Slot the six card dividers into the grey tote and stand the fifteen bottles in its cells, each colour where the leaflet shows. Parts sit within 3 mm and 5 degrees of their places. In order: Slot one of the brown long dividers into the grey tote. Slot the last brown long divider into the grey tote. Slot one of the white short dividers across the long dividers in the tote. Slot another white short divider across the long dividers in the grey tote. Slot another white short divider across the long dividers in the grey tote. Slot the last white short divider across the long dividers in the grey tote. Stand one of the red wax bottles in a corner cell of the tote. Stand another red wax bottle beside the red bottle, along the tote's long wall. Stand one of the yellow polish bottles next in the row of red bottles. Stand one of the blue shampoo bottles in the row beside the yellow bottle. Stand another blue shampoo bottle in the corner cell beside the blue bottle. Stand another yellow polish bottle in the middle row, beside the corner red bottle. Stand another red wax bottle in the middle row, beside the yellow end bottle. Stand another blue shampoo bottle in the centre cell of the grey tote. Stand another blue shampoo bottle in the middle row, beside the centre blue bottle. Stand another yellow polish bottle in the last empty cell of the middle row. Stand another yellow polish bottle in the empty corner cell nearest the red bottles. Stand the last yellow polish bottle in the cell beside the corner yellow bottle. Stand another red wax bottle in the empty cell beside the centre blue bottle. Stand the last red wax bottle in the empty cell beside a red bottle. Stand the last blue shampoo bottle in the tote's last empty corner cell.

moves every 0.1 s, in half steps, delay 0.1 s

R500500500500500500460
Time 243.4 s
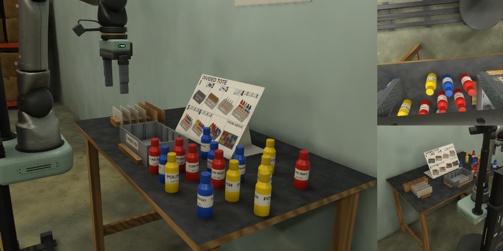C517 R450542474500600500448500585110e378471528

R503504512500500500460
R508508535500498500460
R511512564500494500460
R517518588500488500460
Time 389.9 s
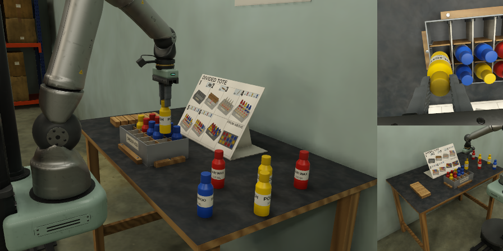C517 R477570543500600500448500585026e440474469

R498516501
R500504500
hold
hold
R502520499
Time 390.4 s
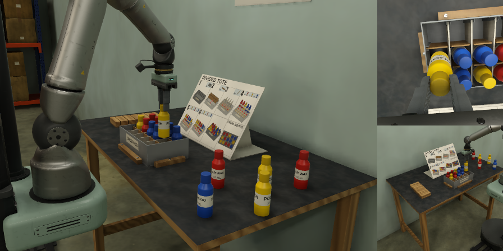C517 R476573543500600500448500585026e441475470

R504544500
R503566501
R500576500
R499568498
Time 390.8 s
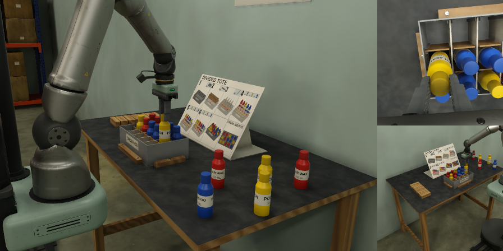C517 R477584543500600500448500585026e445476472

R500552500
R498534501
R500518500
hold
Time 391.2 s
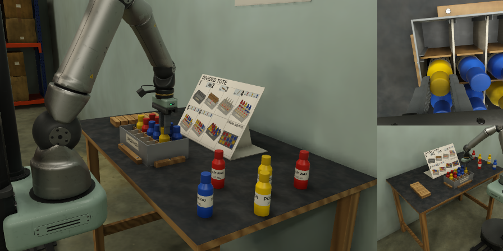C517 R477595543500600500448500585026e451480477

hold
hold
R500500500500500500516
hold
hold
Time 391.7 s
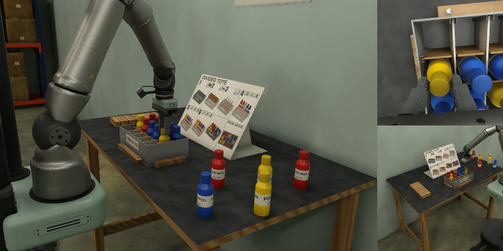C517 R477595543500600500448500585042e451480477

hold
R502488499
R502466499
R513444490
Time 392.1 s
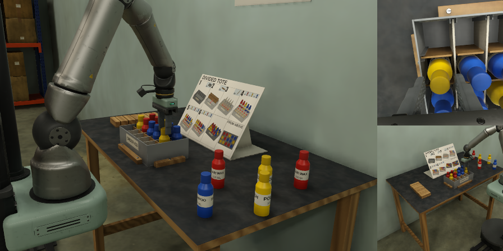C517 R477591543500600500448500585042e449479475

R534428474
R553430457
R568448443
R579466437
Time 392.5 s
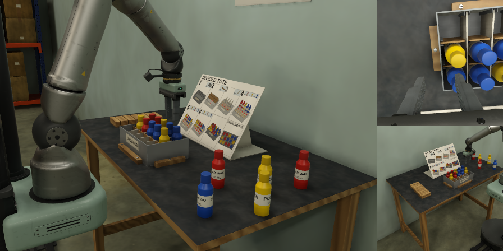C517 R486578536500600500448500585042e444476469

R584480434e514502473
R585490433e525506475
R587498432
R587502432
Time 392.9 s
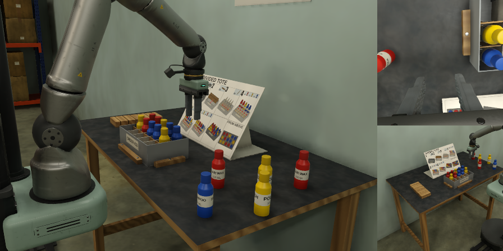C517 R507574519500600500448500585042e448476462

R586504430
R586506430
R585506433
R587508432
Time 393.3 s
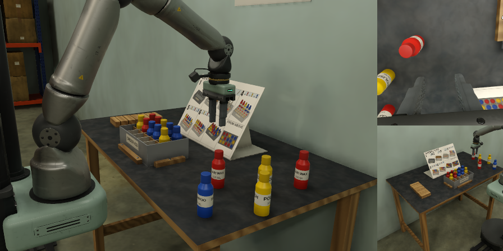C517 R524575505499600500448500585042e455478459

R587510432
R584514431
R584518431e554534473
R580524439e554536473
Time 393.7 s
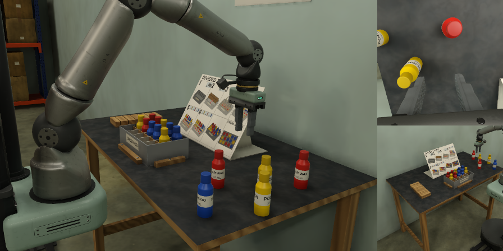C517 R543578490499600500448500585042e466484455

R568534446e551536480
R548536463e538530486
R526534481
R507524493
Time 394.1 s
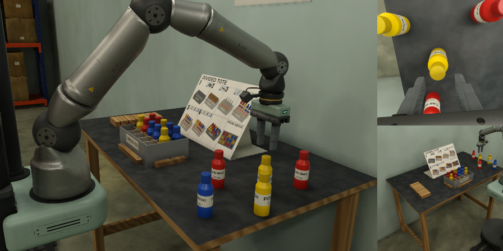C517 R557586480499600500448500585042e478493450

R502510499
R500500500
hold
hold
R498516501
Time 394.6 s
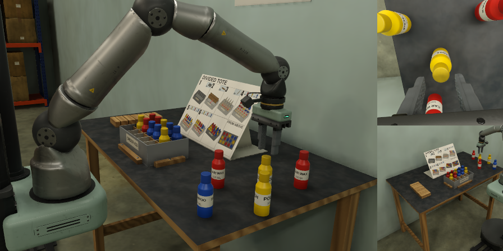C517 R557587479500600500448500585042e479493450

R497532502
R496536500
R497532499
R500524500
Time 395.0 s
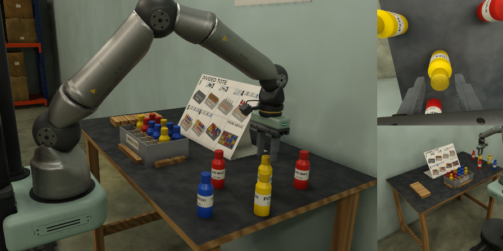C517 R556593480500600500448500585042e480495450

R501512502
R500504500
hold
R500500500500500500460
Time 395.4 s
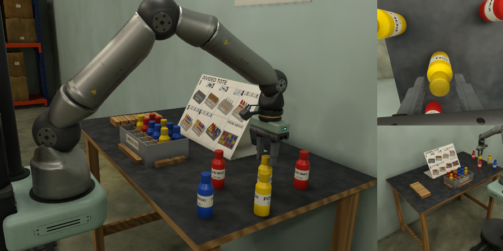C517 R556596480500600500448500585042e481496450

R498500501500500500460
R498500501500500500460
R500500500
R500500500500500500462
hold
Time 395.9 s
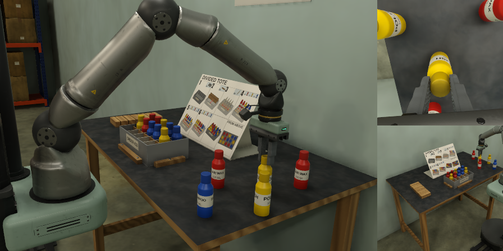C517 R556596480500600500448500585026e481496450

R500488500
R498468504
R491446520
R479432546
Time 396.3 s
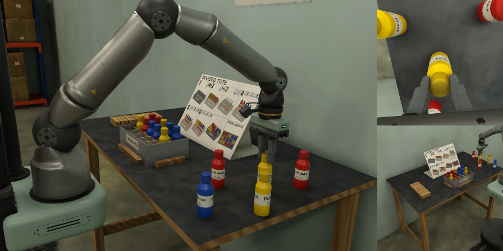C517 R556591480500600500448500585027e478493451

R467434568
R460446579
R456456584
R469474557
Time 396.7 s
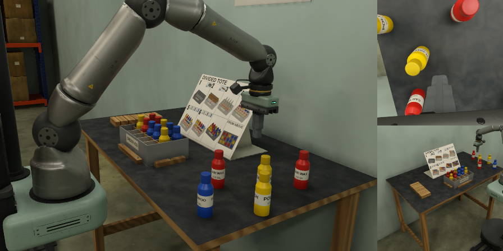C517 R549579493500600500448500585000e473489456

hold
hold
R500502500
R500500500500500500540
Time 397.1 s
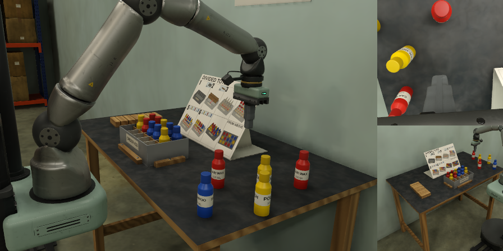C517 R545576500500600500448500585000e471487459

R508500486500500500540
R517502466500500500540
R531506443500500500515
R541510422
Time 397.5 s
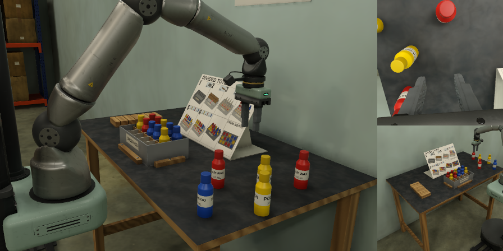C517 R548576496500600500448500585042e472488456

R540524424
R530542442
R519546467
R507538484
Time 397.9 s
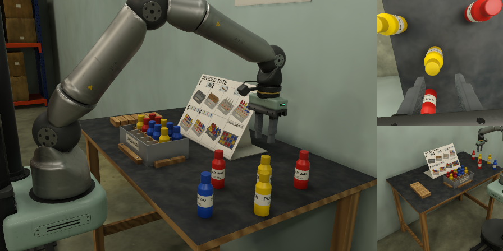C517 R555581482500600500448500585042e476491452

R501522494
R500510500
hold
hold
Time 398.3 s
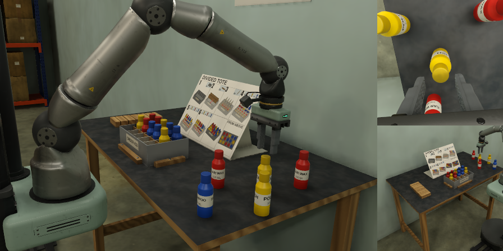C517 R556587480500600500448500585042e478493452

R498502501
R498516501
R498530501
R500534500
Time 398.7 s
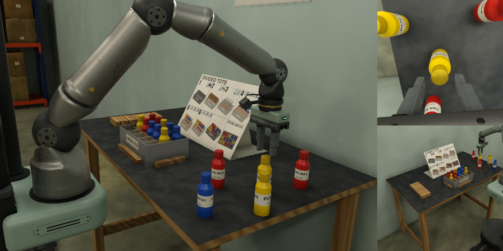C517 R556590480500600500448500585042e479494452

R500532500
R500522500
R500512500
hold
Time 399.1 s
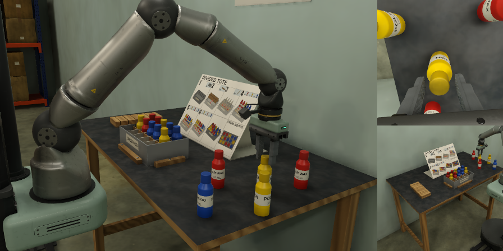C517 R556595480500600500448500585042e481495452

hold
R500500500500500500460
R500500500500500500460
R500500500500500500469
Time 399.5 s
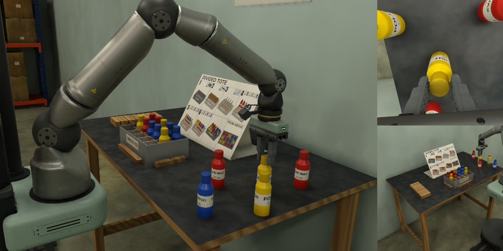C517 R556596480500600500448500585026e481495452

hold
R500496500
R499478503
R496458509
R485440533
